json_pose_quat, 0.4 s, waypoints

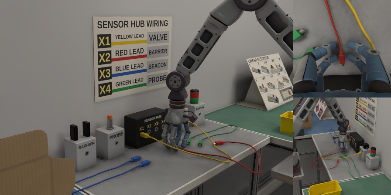R 752 203 18, -1 1 -100, 0 100 1, 26, tips 19 -21 146, 18 21 147, -18 20 147, -18 -20 147. Camera -12 1177 513, 67 -70 -24, -72 -69 1
{"arm": {"position": [0.752, 0.203, 0.018], "rotation": [0.004, -0.001, -1.000, -0.004], "gripper": 0.026, "thumb": [0.019, -0.021, 0.146], "index": [0.018, 0.021, 0.147], "middle": [-0.018, 0.020, 0.147], "ring": [-0.018, -0.020, 0.147]}}

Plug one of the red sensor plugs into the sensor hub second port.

{"arm": {"rotation": [0.003, 0.015, -1.000, -0.001], "gripper": 0.021, "thumb": [0.019, -0.018, 0.146], "index": [0.018, 0.017, 0.147], "middle": [-0.018, 0.016, 0.147], "ring": [-0.018, -0.016, 0.147]}}
